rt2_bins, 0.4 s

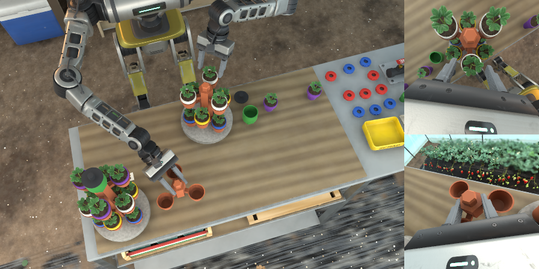R 696 -64 107, 69 40 -60, 50 -87 0, 42. L 382 142 264, 24 -24 -94, -71 -70 0, 66. Base. Camera 1114 -66 1325, -43 10 -90, 27 96 -3

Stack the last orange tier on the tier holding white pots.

0 91 153 207 128 128 156 182 140 167 151 128 128 128 102 128 128 128
